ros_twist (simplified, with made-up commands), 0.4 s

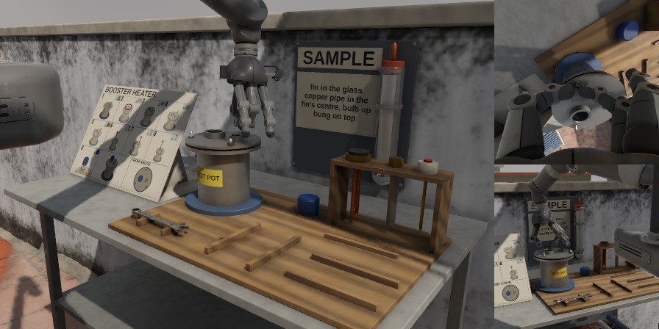R 721 233 186, -13 -11 -99, -39 -91 15, 5, tips 0 -16 158, 30 95 176, 0 13 162, -30 95 176. Base. Camera -30 -565 385, 67 70 -26, 72 -69 0

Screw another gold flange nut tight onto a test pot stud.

twist: {linear: {x: 0.000, y: 0.000, z: 0.000}, angular: {x: 0.08, y: 0.02, z: 0.54}}
gripper: {position: 0.004}
thumb: {thumb_x: 0.000, thumb_y: -0.058, thumb_z: 0.041}
index: {index_x: 0.000, index_y: 0.000, index_z: 0.000}
middle: {middle_x: 0.000, middle_y: 0.089, middle_z: 0.074}
ring: {ring_x: 0.000, ring_y: 0.000, ring_z: 0.000}
cmd_vel: {linear: {x: 0.000, y: 0.000}, angular: {z: 0.000}}
